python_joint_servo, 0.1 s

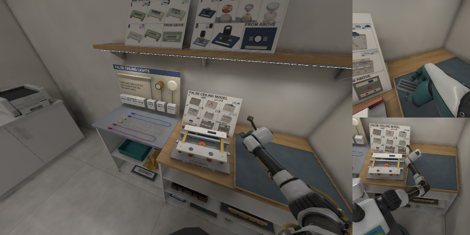R joints 6 53 80 17 -52 98, 489 -654 904, 55 7 -83, 15 -99 1, 18, tips 15 24 124, 15 70 125, 6 45 63, -10 42 56, -22 42 51. Torso joints 353. Base. Camera 91 -33 1469, 77 -25 -59, -30 -95 1
arm.servo_j([0.109, 0.932, 1.398, 0.300, -0.909, 1.713])
arm.gripper.move(0.018)
arm.move_thumb(0.015, 0.024, 0.124)
arm.move_index(0.015, 0.070, 0.125)
arm.move_middle(0.006, 0.045, 0.063)
arm.move_ring(-0.010, 0.042, 0.056)
arm.move_little(-0.022, 0.042, 0.051)
torso.move(0.353)
base.move(0.000, 0.000, 0.000)

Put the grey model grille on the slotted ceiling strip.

arm.servo_j([0.133, 0.901, 1.452, 0.372, -0.876, 1.542])
arm.gripper.move(0.003)
arm.move_thumb(0.016, 0.038, 0.121)
arm.move_index(0.017, 0.056, 0.122)
arm.move_ring(-0.011, 0.042, 0.056)
arm.move_little(-0.021, 0.041, 0.052)
